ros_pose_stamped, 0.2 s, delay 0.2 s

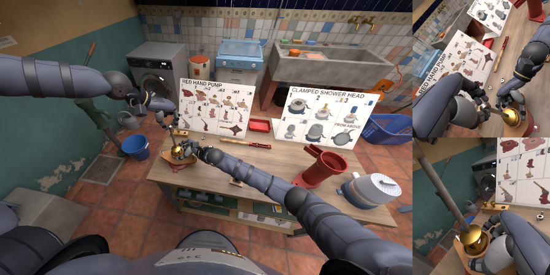R 500 174 74, -12 81 -57, 99 15 0, 37, tips 15 12 124, 15 81 125, 6 45 62, -10 43 56, -22 42 51. L 500 179 262, 0 0 -100, -65 76 0, 13, tips 15 -33 125, 24 -60 126, 6 -62 125, -10 -40 66, -21 -39 60. Base. Head 5 50. Camera 126 6 646, 64 5 -76, 8 -100 0
right_pose: {position: {x: 0.5001, y: 0.1743, z: 0.0744}, orientation: {x: -0.577, y: -0.674, z: -0.301, w: 0.350}}
right_gripper: {position: 0.0366}
right_thumb: {thumb_x: 0.0146, thumb_y: 0.0117, thumb_z: 0.1243}
right_index: {index_x: 0.0148, index_y: 0.0811, index_z: 0.1254}
right_middle: {middle_x: 0.0061, middle_y: 0.0454, middle_z: 0.0624}
right_ring: {ring_x: -0.0101, ring_y: 0.0431, ring_z: 0.0556}
right_little: {little_x: -0.0220, little_y: 0.0419, little_z: 0.0507}
left_pose: {position: {x: 0.4995, y: 0.1794, z: 0.2618}, orientation: {x: 0.347, y: -0.938, z: -0.001, w: 0.001}}
left_gripper: {position: 0.0131}
left_thumb: {thumb_x: 0.0153, thumb_y: -0.0328, thumb_z: 0.1247}
left_index: {index_x: 0.0238, index_y: -0.0600, index_z: 0.1257}
left_middle: {middle_x: 0.0062, middle_y: -0.0617, middle_z: 0.1250}
left_ring: {ring_x: -0.0098, ring_y: -0.0401, ring_z: 0.0661}
left_little: {little_x: -0.0209, little_y: -0.0388, little_z: 0.0598}
base: {forward: 0.0000, left: 0.0000, turn_left: 0.000}
head: {pan: 0.080, tilt: 0.871}

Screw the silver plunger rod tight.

right_pose: {position: {x: 0.5002, y: 0.1742, z: 0.0715}, orientation: {x: -0.578, y: -0.674, z: -0.300, w: 0.350}}
right_gripper: {position: 0.0215}
right_thumb: {thumb_x: 0.0154, thumb_y: 0.0487, thumb_z: 0.1154}
right_index: {index_x: 0.0194, index_y: 0.0453, index_z: 0.1156}
right_middle: {middle_x: 0.0062, middle_y: 0.0454, middle_z: 0.0623}
right_ring: {ring_x: -0.0102, ring_y: 0.0434, ring_z: 0.0555}
right_little: {little_x: -0.0216, little_y: 0.0419, little_z: 0.0507}
left_pose: {position: {x: 0.5001, y: 0.1800, z: 0.2557}, orientation: {x: 0.468, y: -0.884, z: -0.001, w: 0.001}}
left_gripper: {position: 0.0000}
left_thumb: {thumb_x: 0.0154, thumb_y: -0.0400, thumb_z: 0.1237}
left_index: {index_x: 0.0239, index_y: -0.0510, index_z: 0.1248}
left_middle: {middle_x: 0.0062, middle_y: -0.0547, middle_z: 0.1251}
left_ring: {ring_x: -0.0099, ring_y: -0.0399, ring_z: 0.0654}
left_little: {little_x: -0.0206, little_y: -0.0387, little_z: 0.0598}
head: {pan: 0.082, tilt: 0.871}
